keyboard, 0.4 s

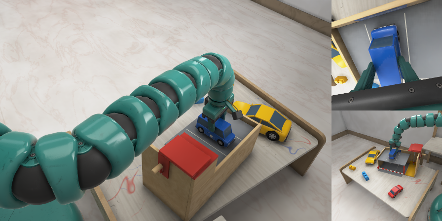R 203 675 679, 13 98 16, -67 21 -72, 51. Camera 1127, 2 68 74, 100 -3 0

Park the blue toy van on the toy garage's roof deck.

> f4 z34
